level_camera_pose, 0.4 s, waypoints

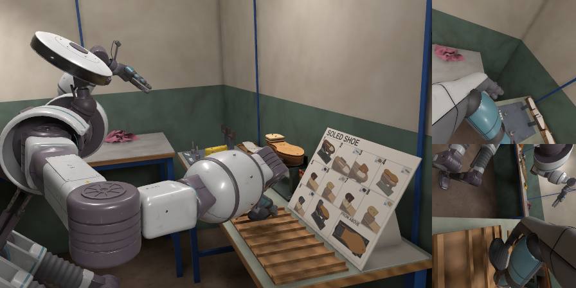R 112 465 1084, 46 75 48, -74 1 68, 34, tips 21 20 153, 22 95 155, 9 55 80. L -351 136 1896, 80 58 -15, 5 -31 -95, 119, tips 21 14 152, 30 -130 154, 6 -130 154. Base. Camera 531, -1 23 97, 100 6 0
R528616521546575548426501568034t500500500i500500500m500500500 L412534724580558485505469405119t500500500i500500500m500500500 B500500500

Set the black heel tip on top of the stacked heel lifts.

R531603535558575532450501587020t501513499i501488499m500501499
